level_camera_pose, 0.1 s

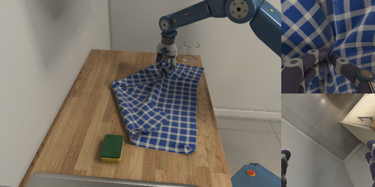R 533 419 1384, -4 100 -6, -79 -7 -61, 126, tips 0 -75 146, 12 74 147, -12 74 147. L 127 604 993, -1 100 1, 88 2 -47, 0, tips 0 11 147, 12 -7 148, -12 -6 148. Camera 646, 1 60 80, 100 -2 0
R633605596496600494421493439126t500500500i500500500m500500500 L532651498499600501588502453000t500500500i500500500m500500500

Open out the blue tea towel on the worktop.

L533654498499600501588502453000t500486494i500510496m500511495
